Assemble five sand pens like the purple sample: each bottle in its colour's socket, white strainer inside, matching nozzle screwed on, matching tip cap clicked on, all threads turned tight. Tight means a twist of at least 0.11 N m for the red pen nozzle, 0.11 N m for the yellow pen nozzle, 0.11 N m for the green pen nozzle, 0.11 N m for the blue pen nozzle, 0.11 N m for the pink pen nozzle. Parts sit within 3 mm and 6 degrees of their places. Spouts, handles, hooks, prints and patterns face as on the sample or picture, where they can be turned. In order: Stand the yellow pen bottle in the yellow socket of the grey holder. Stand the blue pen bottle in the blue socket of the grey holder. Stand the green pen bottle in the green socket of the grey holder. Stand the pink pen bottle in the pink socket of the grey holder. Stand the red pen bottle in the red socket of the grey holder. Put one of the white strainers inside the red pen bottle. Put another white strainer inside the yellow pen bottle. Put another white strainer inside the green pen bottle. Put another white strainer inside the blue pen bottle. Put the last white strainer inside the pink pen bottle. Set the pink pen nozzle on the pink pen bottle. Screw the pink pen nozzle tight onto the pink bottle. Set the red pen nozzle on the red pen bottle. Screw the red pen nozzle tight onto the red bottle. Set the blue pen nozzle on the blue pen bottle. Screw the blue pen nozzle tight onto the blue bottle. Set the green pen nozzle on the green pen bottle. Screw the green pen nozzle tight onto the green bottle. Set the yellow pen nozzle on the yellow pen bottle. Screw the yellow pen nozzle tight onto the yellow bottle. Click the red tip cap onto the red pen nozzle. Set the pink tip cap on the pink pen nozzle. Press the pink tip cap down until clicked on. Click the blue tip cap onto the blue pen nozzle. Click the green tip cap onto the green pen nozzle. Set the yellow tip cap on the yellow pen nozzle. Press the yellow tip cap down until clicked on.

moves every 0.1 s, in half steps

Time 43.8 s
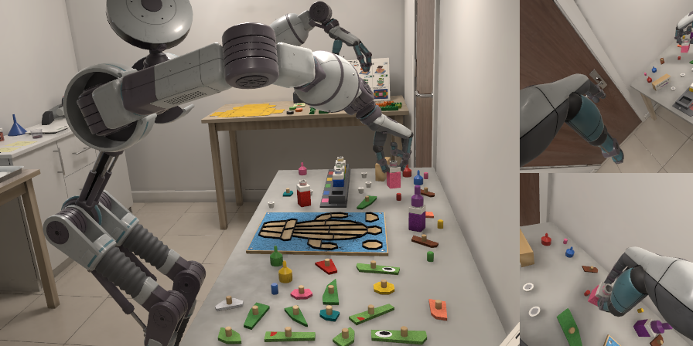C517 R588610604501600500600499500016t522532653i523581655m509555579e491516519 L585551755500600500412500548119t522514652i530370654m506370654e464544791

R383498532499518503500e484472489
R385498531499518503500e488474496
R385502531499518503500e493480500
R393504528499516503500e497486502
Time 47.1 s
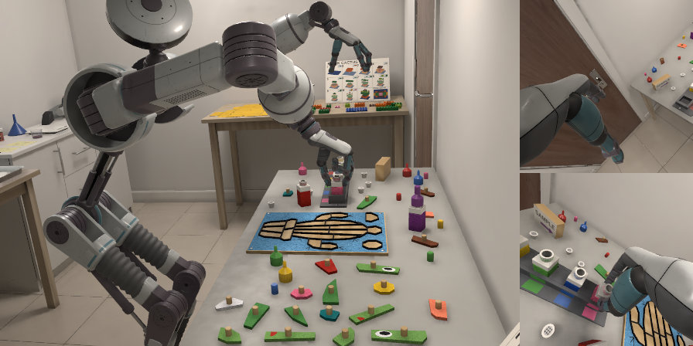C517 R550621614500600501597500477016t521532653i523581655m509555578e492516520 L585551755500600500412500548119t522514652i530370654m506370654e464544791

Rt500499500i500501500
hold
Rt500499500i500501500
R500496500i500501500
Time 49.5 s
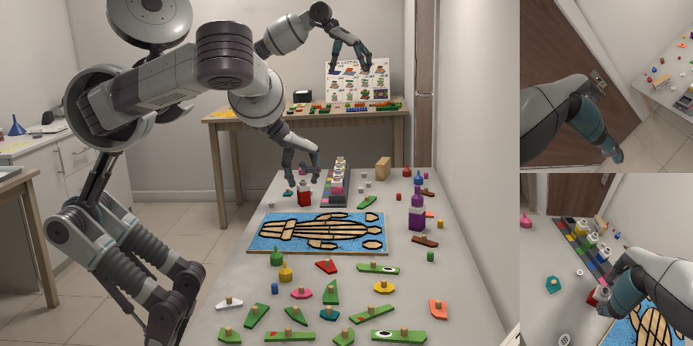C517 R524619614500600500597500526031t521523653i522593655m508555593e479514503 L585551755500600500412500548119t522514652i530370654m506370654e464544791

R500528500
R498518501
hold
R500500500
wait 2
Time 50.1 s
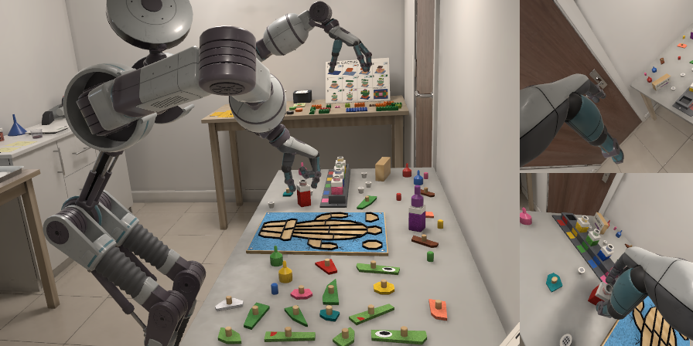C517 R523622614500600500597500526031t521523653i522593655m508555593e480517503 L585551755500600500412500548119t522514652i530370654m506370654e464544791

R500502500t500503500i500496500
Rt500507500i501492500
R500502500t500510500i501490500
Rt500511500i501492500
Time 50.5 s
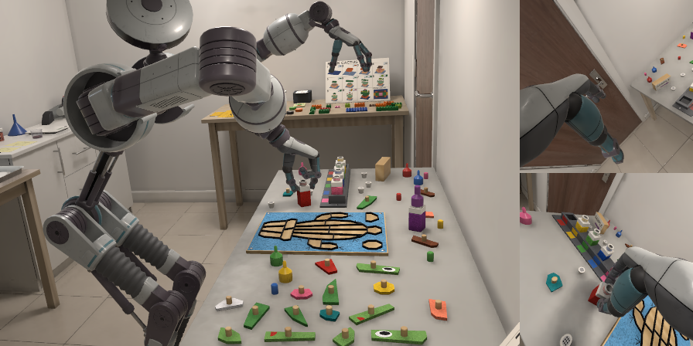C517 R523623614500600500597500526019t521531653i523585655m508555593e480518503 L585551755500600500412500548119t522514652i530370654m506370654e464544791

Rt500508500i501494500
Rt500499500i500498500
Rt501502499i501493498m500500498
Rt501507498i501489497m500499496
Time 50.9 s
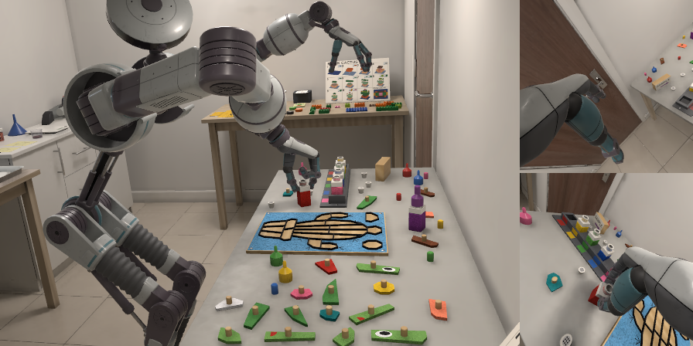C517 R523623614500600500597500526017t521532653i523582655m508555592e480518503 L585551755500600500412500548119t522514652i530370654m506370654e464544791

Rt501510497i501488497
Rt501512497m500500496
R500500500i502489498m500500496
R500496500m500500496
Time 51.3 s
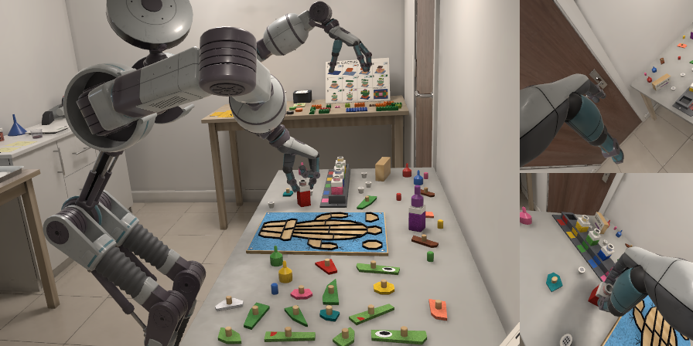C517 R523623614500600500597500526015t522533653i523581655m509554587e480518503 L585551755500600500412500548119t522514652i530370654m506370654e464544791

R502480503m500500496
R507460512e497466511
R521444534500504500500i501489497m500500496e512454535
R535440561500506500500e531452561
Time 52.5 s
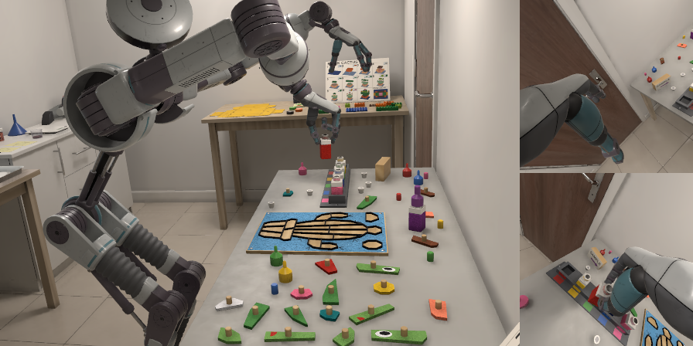C517 R549596657499600500600501501015t521533653i523581655m509555579e499502548 L585551755500600500412500548119t522514652i530370654m506370654e464544791

R557470592501518497500e524498605
R552478588501516497500
R545494578499514498500e528542579
R542508568499512498500e533576562
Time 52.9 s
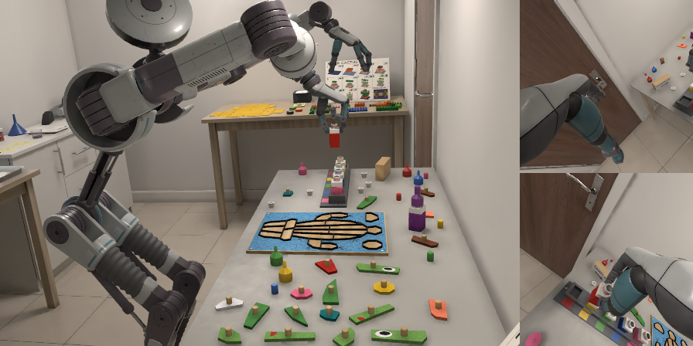C517 R558593675499600499599501490015t521533653i523581655m509555579e504504567 L585551755500600500412500548119t522514652i530370654m506370654e464544791

R535528553501510497500e537604548
R530544545501510497500e532614537
R521560534502508499500e527618528 Le500498500
R515570524502508499500e520620521
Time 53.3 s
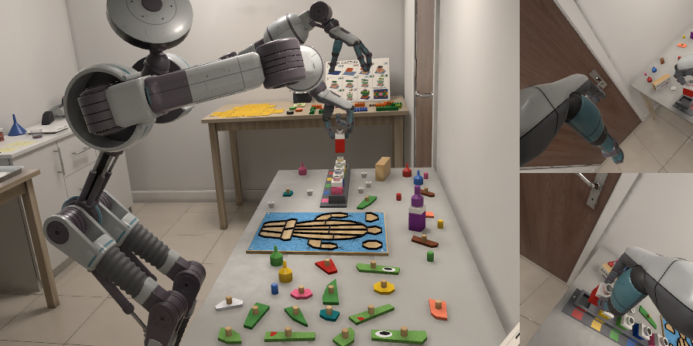C517 R564602683499600500599501483015t521533653i523581655m509555579e510526576 L585551755500600500412500548119t522514652i530370654m506370654e464544791

R507566512e512606509
R503554505e506586499
R500530500e502550496
R499512498
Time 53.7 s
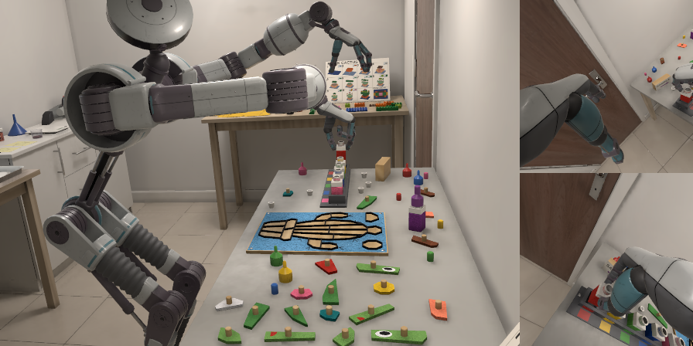C517 R565612684499600500598501482015t521533653i523581655m509555579e512544577 L585551755500600500412500548119t522514652i530370654m506370654e464544791

hold
hold
hold
R500502500499502498500
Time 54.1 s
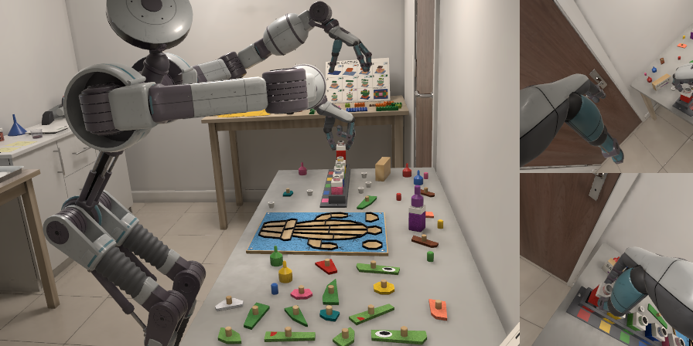C517 R564611684500600500598500482015t521533653i523581655m509555579e512544577 L585551755500600500412500548119t522514652i530370654m506370654e464544791

R500508500501506497500e500518504
R498510501501508497500e500530504
R498512501e500536504
R500512500e499532498
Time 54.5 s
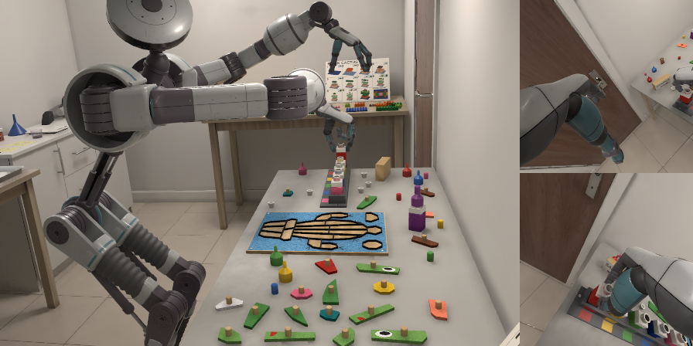C517 R564614684501600500598499478015t521533653i523581655m509555579e512548577 L585551755500600500412500548119t522514652i530370654m506370654e464544791

R500512500e498536497
R500512500e498534501
R500512500e498532501
R500512500e498526501
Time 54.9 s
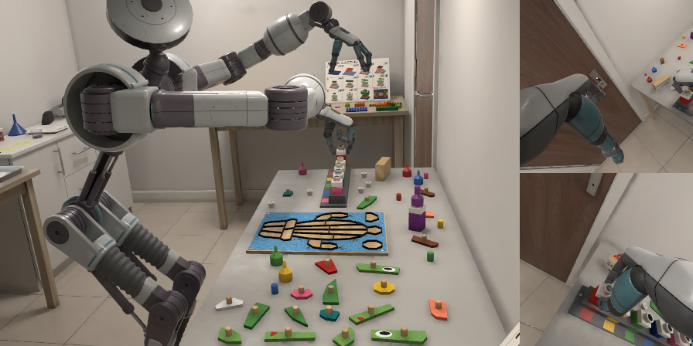C517 R564616684501600500598499478015t521533653i523581655m509555579e511555577 L585551755500600500412500548119t522514652i530370654m506370654e464544791

R500512500
R500512500
R500512500
R500512500
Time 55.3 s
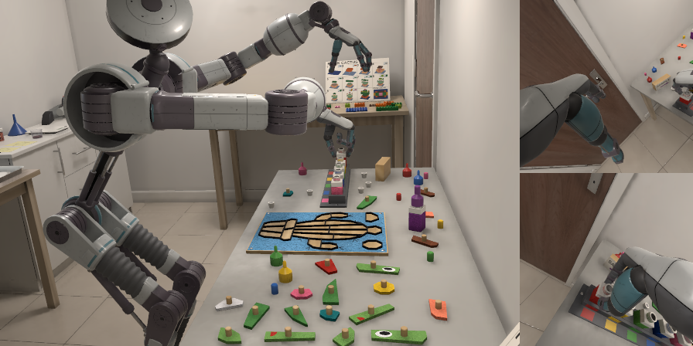C517 R564618684501600500598499478015t521533653i523581655m509555579e511558577 L585551755500600500412500548119t522514652i530370654m506370654e464544791

R500512500
R500512500
R500512500
R500510500
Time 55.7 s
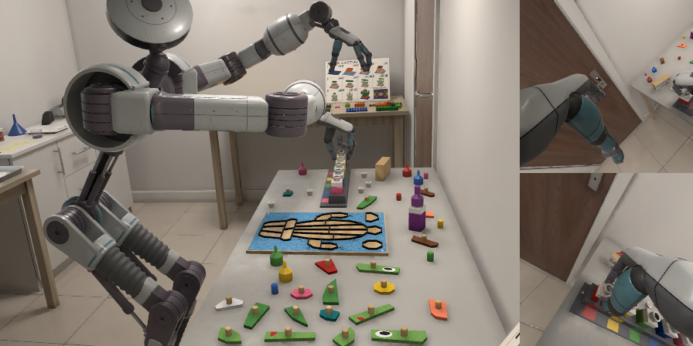C517 R564621684501600500598499478015t521533653i523581655m509555579e511560577 L585551755500600500412500548119t522514652i530370654m506370654e464544791

hold
hold
hold
R500502500500502500500t501507499i501493499
R500502500500504500500t500501500i500499500
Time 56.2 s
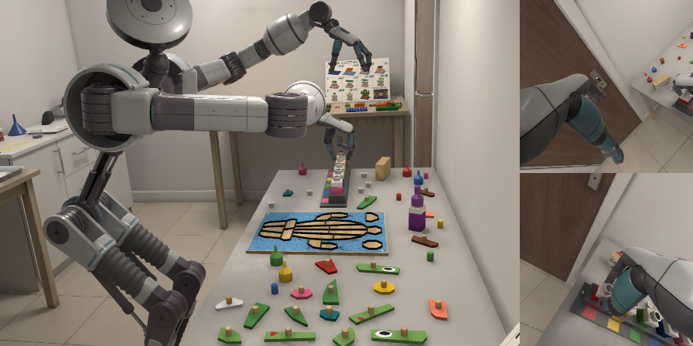C517 R564621684501600500597499478016t521532653i523581655m509555579e511560577 L585551755500600500412500548119t522514652i530370654m506370654e464544791

Rt500499500i500501500
hold
Rt500499500i500501500
R500498500t500499500
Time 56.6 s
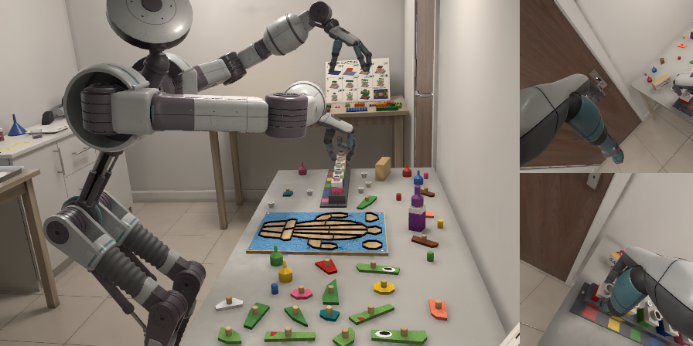C517 R564622684501600500597499476019t521530653i523583655m509555579e511560578 L585551755500600500412500548119t522514652i530370654m506370654e464544791

R500478500500498500500t500496500i499504500
R502456499500494500500t500493500i499508499m500499506
R513446490500486500500t500495500m500500507e502466477
R524454478500474500500t500498500i499503500m500501509e501466455
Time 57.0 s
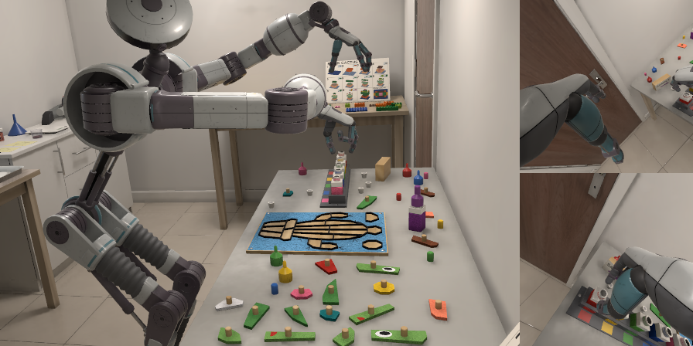C517 R566614683501600500598499483028t521525653i522591654m509555584e511557576 L585551755500600500412500548119t522514652i530370654m506370654e464544791

R533470470500456500500t500501500m500500508e498476436
R534484472500438500500i500499500m500499506e493490420
R533494473501430502500m500499504e489500417
R533496473501428502500m500500502e488506427
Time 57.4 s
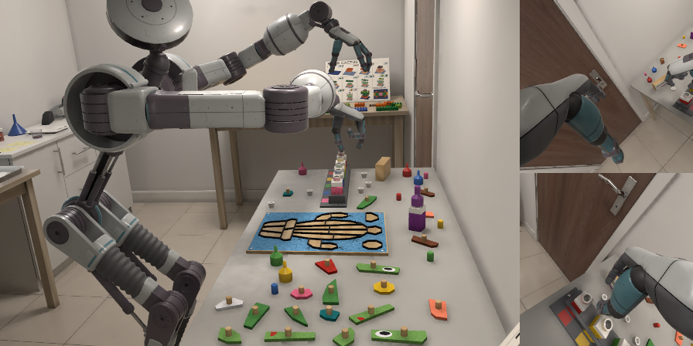C517 R572610678501600499597500524026t521526653i522590654m509554592e510553563 L585551755500600500412500548119t522514652i530370654m506370654e464544791

R533500473503428501500e487508433
R533504473503428501500
R530512477503430501500
R527522479503430501500
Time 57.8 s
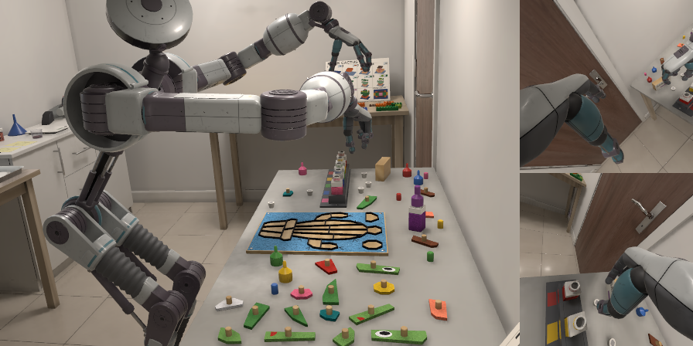C517 R578612673500600500574500567026t521526653i522590654m509554592e508555553 L585551755500600500412500548119t522514652i530370654m506370654e464544791

R521530485501432502500
R518534487500432500500
R512540493500430500500
R509544495500430500500e500548538
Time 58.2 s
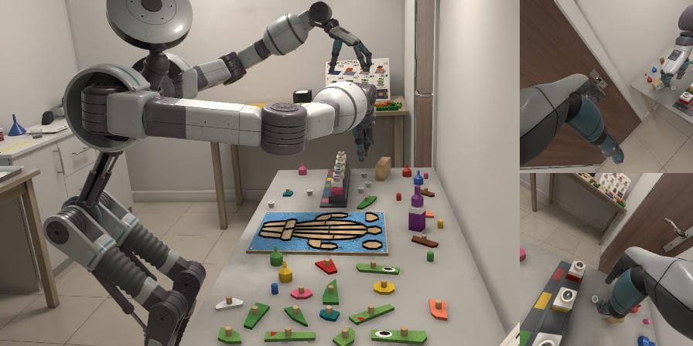C517 R581619671500600499535500594026t521526653i522590654m509554592e508564554 L585551755500600500412500548119t522514652i530370654m506370654e464544791

R505546497501444502500e501540539
R503544498500464500500
R502534499500484500500
hold
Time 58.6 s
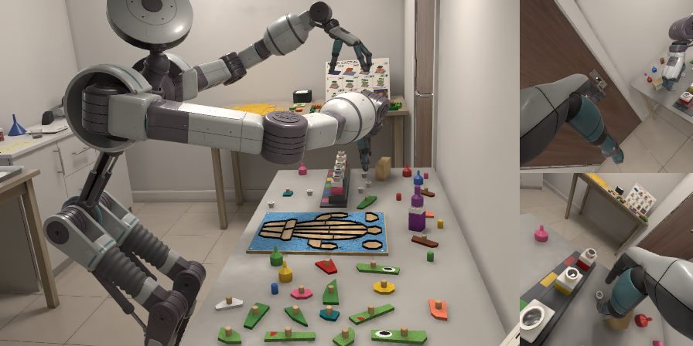C517 R582626670500600500513500599026t521526653i522590654m509554592e508571560 L585551755500600500412500548119t522514652i530370654m506370654e464544791

hold
hold
hold
R497516499t500502500i500498500
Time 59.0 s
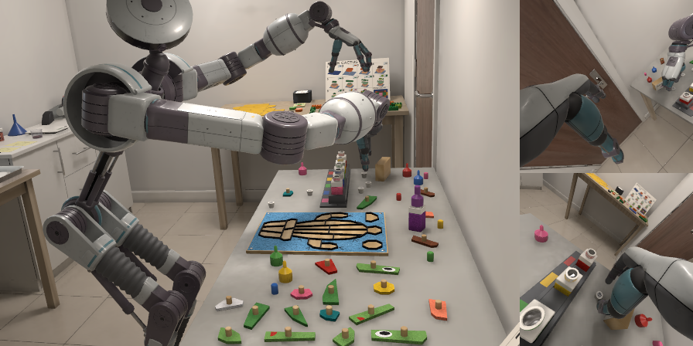C517 R582626670500600500513500599026t521526653i522590654m509554592e508571560 L585551755500600500412500548119t522514652i530370654m506370654e464544791

R497530499t500504500i500496500
R497538499t500504500
R500532500t500504500i500496500
R500520500t500501500i500499500
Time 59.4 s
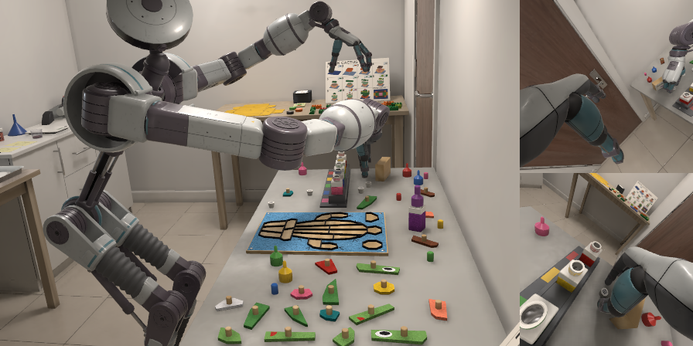C517 R582633670500600500513500599019t521530653i522586655m509554592e507575560 L585551755500600500412500548119t522514652i530370654m506370654e464544791

R500508500t501504499i501495499m500500498
Rt500501500i500499500m500500501
R500500500t500501500i500498500m500500501
Rt500505499i500495499m500500498
Rt500501500i500499500m500500501
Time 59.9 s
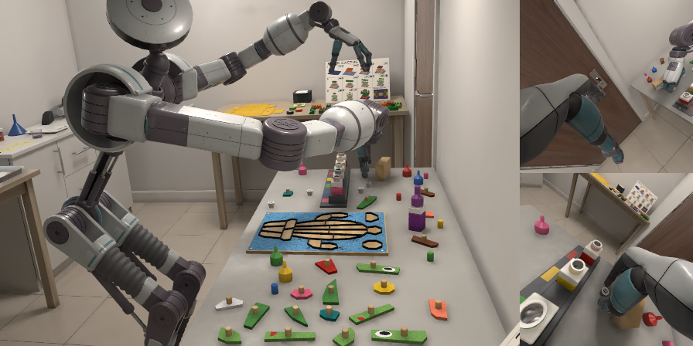C517 R582633670500600500513500599013t522534652i523581654m509554591e507575561 L585551755500600500412500548119t522514652i530370654m506370654e464544791

R500502500t500504501i501497501m500500501
Rt500505501i501495501
R500502500t500509501i501491501
Rt500502499i500497499
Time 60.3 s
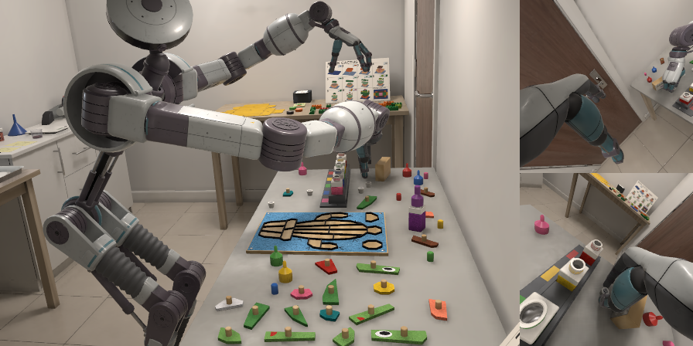C517 R582634670500600500513500599006t522539654i524577656m509554593e507576561 L585551755500600500412500548119t522514652i530370654m506370654e464544791

Rt500505498i500494498m500500498
Rt501509497i501491497m500499496
Rt501511497i502490497
Rm500500496
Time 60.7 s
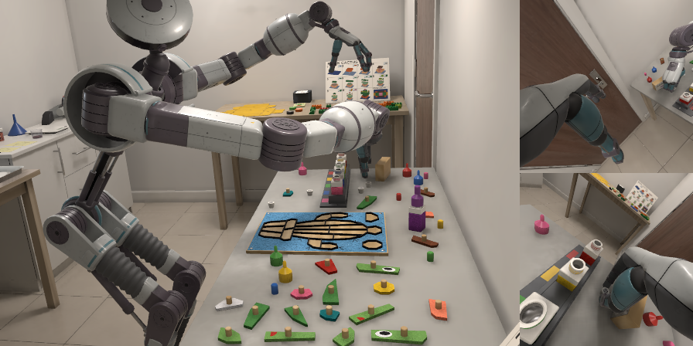C517 R582634670500600500513500599004t521540653i524575654m509553589e507576561 L585551755500600500412500548119t522514652i530370654m506370654e464544791

Rm500500496
Rm500500496
Rm500500496
R498490501
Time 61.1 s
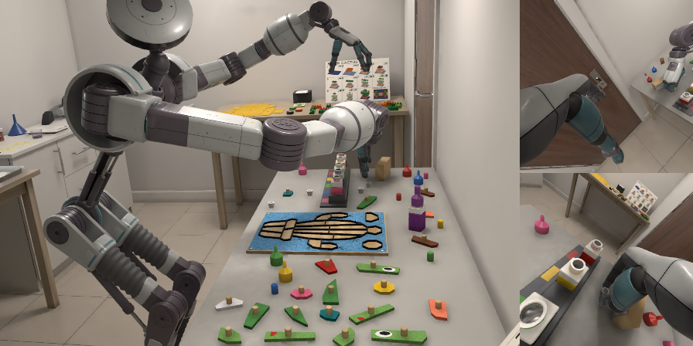C517 R582634670500600500513500599004t521541652i524575654m509554584e507576561 L585551755500600500412500548119t522514652i530370654m506370654e464544791

R495468503m500500496e505478497
R487444513500504500500e505462490
R472424524500512500500m500501497
R456416536500520500500
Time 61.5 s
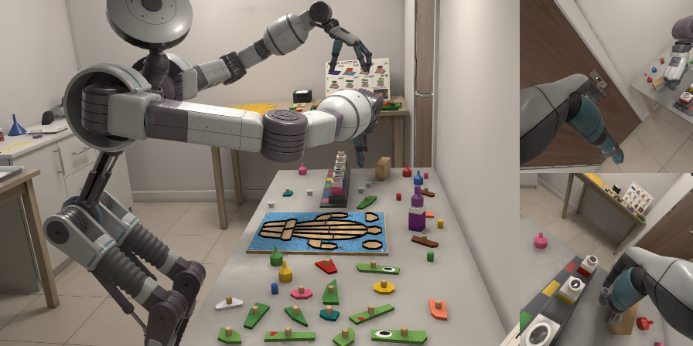C517 R578622674500600500518500598004t521541652i524575654m509554580e508569559 L585551755500600500412500548119t522514652i530370654m506370654e464544791

R448410541500526500500
R449416543500528500500t502510498m500501498e507432484
R454424540500526500500e507436496
R463448532500520500500e506454501
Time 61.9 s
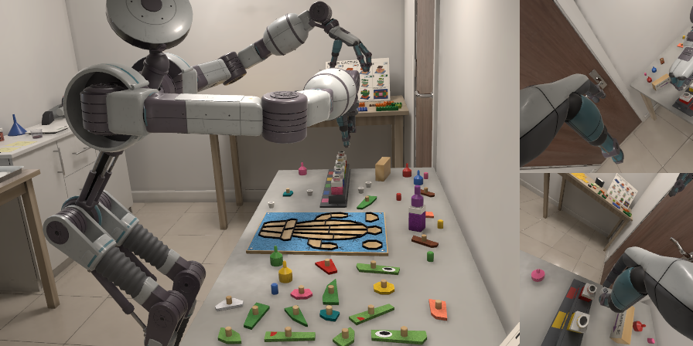C517 R568606682501600500536500593004t521541653i524575654m509555579e509557556 L585551755500600500412500548119t522514652i530370654m506370654e464544791

R471478525500514500500
R480512517500508500500
R490528511501504502500
R498532504
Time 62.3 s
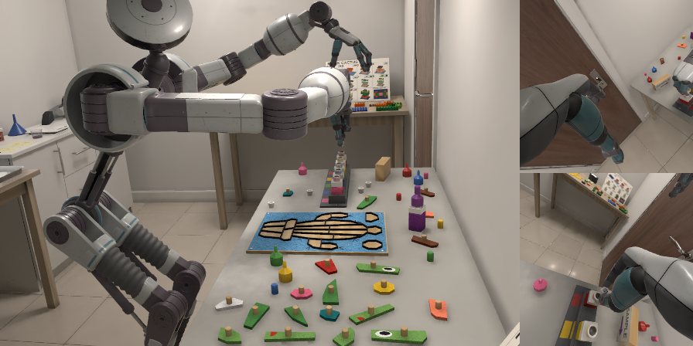C517 R565608685500600500541500591004t521541653i524575654m509556578e509555557 L585551755500600500412500548119t522514652i530370654m506370654e464544791

R500518500
R500504500499500498500
hold
hold
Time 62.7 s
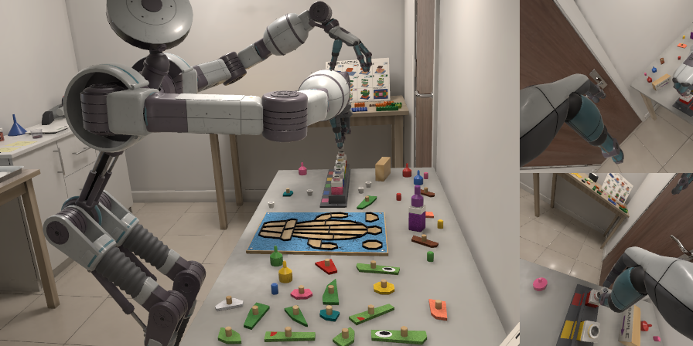C517 R565609685501600499541500591004t521541653i524575654m509556578e509557557 L585551755500600500412500548119t522514652i530370654m506370654e464544791

R500502500
R499506498
R499510498
R499512498
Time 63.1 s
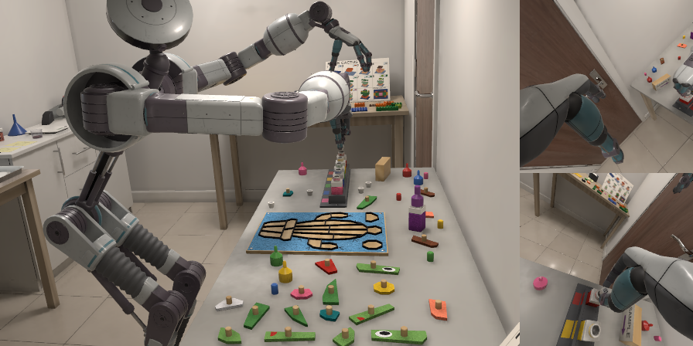C517 R565610685501600499541500591004t521541653i524575654m509556578e509557557 L585551755500600500412500548119t522514652i530370654m506370654e464544791

R500510500
R500510500
R500508500
R500510500
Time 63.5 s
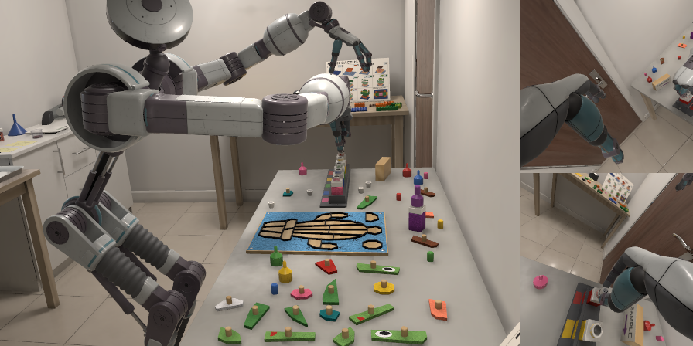C517 R565612685501600499541500591004t521541653i524575654m509556578e509558557 L585551755500600500412500548119t522514652i530370654m506370654e464544791

R500508500
R500510500
R500508500
R500506500e501496502
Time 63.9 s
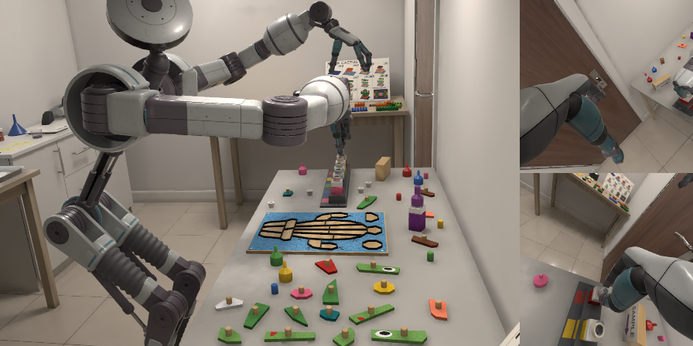C517 R565614685501600499541501591004t521541653i524575654m509556578e509560557 L585551755500600500412500548119t522514652i530370654m506370654e464544791

hold
hold
R500502500t503510497
hold
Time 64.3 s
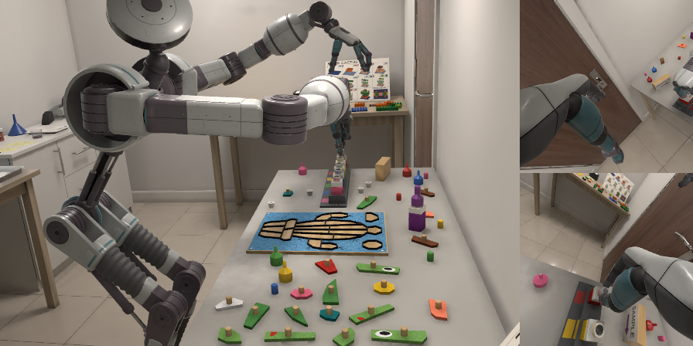C517 R565614685501600499541500591004t522541653i524575654m509556578e509559557 L585551755500600500412500548119t522514652i530370654m506370654e464544791

hold
Rt502509497
R500500500500502500500t501504499i500496499
R500500500500504500500t499500500i500501500
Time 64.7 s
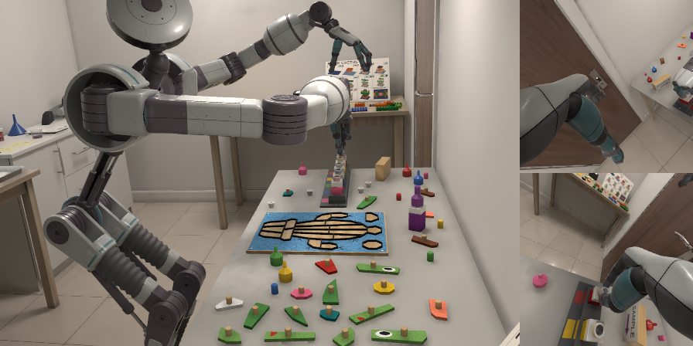C517 R565614685501600499542500591005t522540653i524576654m509556578e509559557 L585551755500600500412500548119t522514652i530370654m506370654e464544791

R500500500500504500500t500499500
hold
Rt500499500i500501500
R500498500t500499500
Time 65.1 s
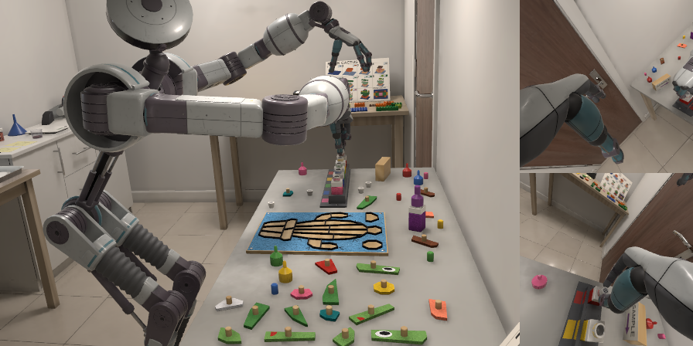C517 R565614685501600499543500590008t522539653i524578655m509556578e509559557 L585551755500600500412500548119t522514652i530370654m506370654e464544791

R501484497500498500500t500494500i499506500m500500502
R502470492500496500500t500493500i499506500m500499507
R512468469500494500500
R521480442500494500500i499502500m500500507
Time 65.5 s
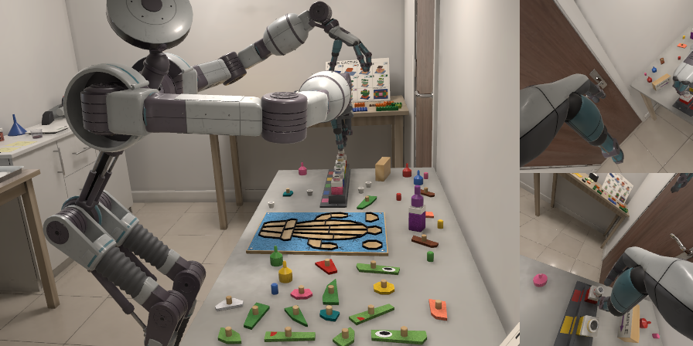C517 R566609681501600499540500591017t522532653i523584655m509554585e509557555 L585551755500600500412500548119t522514652i530370654m506370654e464544791

R533492412500492500500t499499500m500500507e486502443
R538500394501490502500m500500507e481508434
R543502387501486502500m500499504e479512435
R541510390501486502500m500500502e480520444
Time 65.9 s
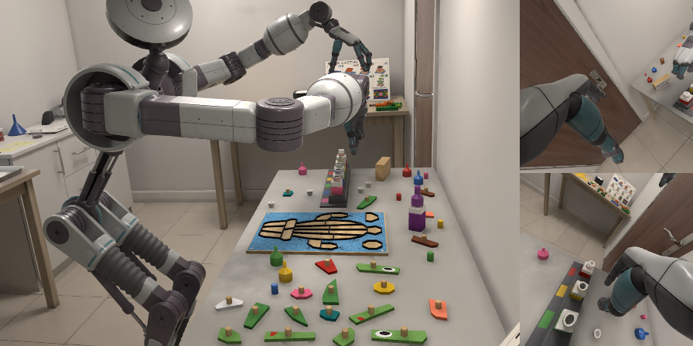C517 R574609660501600500533500594017t521532653i523584655m509554592e505559542 L585551755500600500412500548119t522514652i530370654m506370654e464544791

R536522405500488500500e482524455
R530534423498490501500e483530468
R521552442498490501500e486536481
R515564460499492503500e489536490
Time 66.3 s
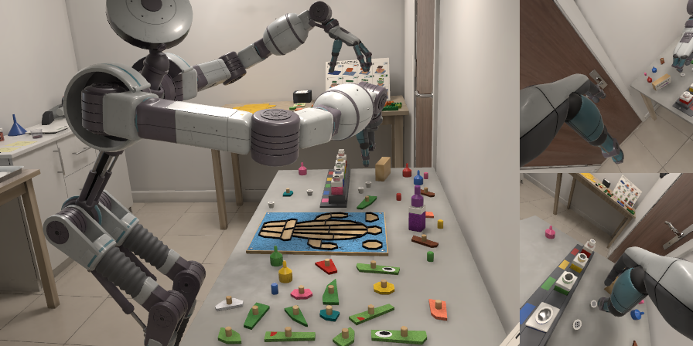C517 R579617645500600500526500597017t521532653i523584655m509554592e502565535 L585551755500600500412500548119t522514652i530370654m506370654e464544791

R508564479500494500500e493532497
R504552491
R501530497
hold
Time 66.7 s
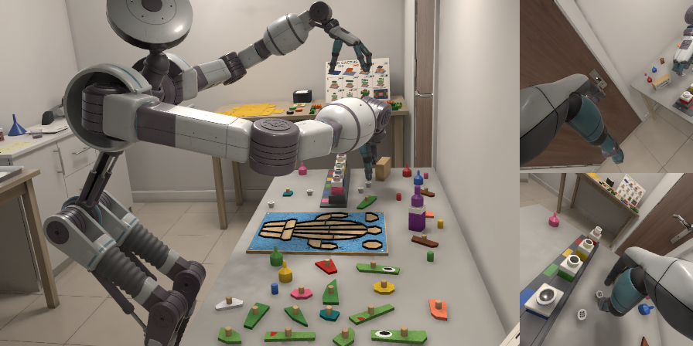C517 R580626643500600500524500597017t521532653i523584655m509554592e501570535 L585551755500600500412500548119t522514652i530370654m506370654e464544791

R501498502500500500500
hold
hold
R498516501
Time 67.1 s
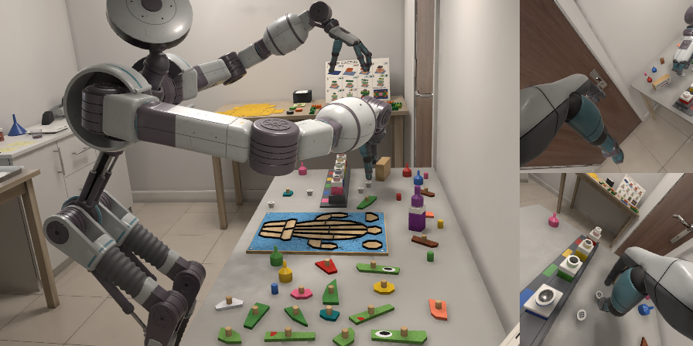C517 R580626643500600500524500597017t521532653i523584655m509554592e501570535 L585551755500600500412500548119t522514652i530370654m506370654e464544791

R498532501
R498540501
R500534500
R500520500
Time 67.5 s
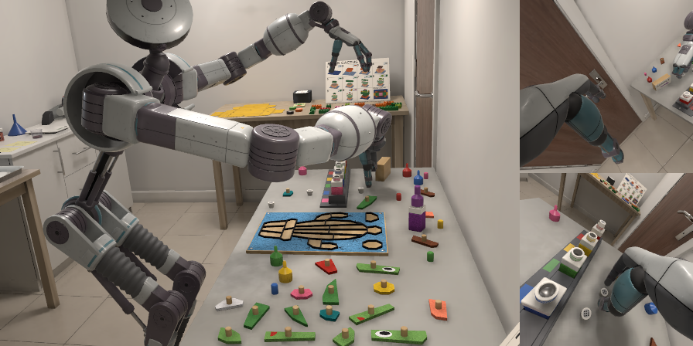C517 R580633644500600500524500597017t521532653i523584655m509554592e500574536 L585551755500600500412500548119t522514652i530370654m506370654e464544791

hold
hold
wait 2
R500502500t500502500i500497500
R500504500t500506500i501494500
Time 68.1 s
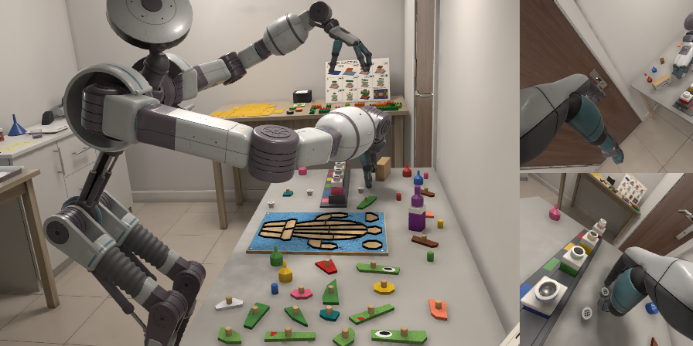C517 R580634644500600500524500597017t521532653i523584655m509554592e500575536 L585551755500600500412500548119t522514652i530370654m506370654e464544791

Rt500509500i501491500
Rt500510500i501490500
Rt500501500i500498500
Rt501504498i501495498m500500498
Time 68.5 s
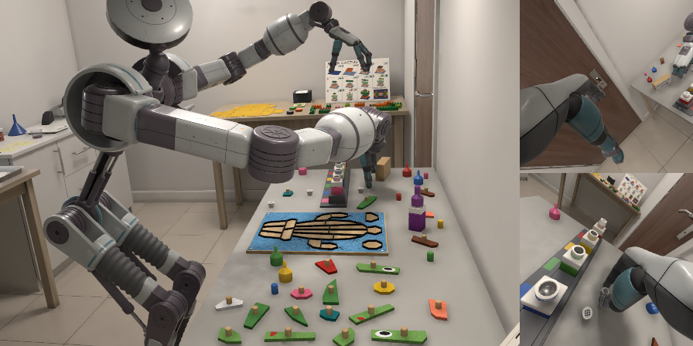C517 R580634644500600500524500597006t521539653i524576655m509554592e500575536 L585551755500600500412500548119t522514652i530370654m506370654e464544791

Rt501508497i501491497m500499496
Rt501510497
Ri501491498m500500496
R500496500t501510498m500500496
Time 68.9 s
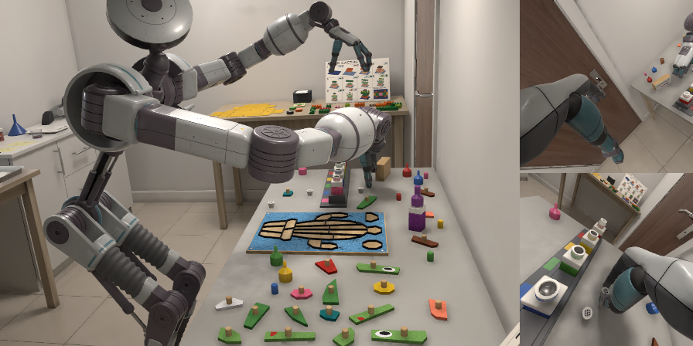C517 R580634644500600500524500597004t521540652i524575655m509554588e500575536 L585551755500600500412500548119t522514652i530370654m506370654e464544791

R500478500i501490497m500500496e503482498
R496458505i502490497m500500496e504474495
R485436518500506500500e507460493
R471428537500514500500m500500496
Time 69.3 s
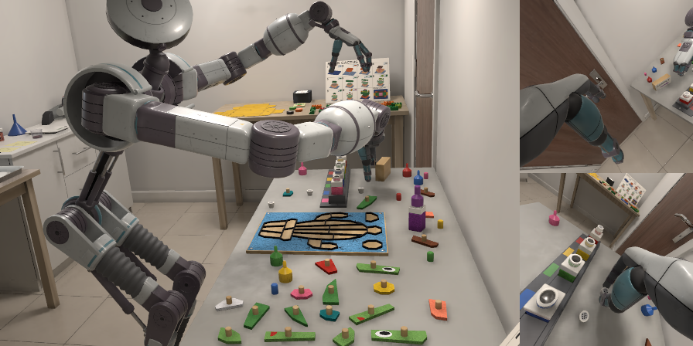C517 R579627645500600500525500597004t521540653i524575655m509554583e501570535 L585551755500600500412500548119t522514652i530370654m506370654e464544791

R456424555500520500500
R447428566500522500500
R444434570500522500500m500501498
R447442566500520500500e512448516
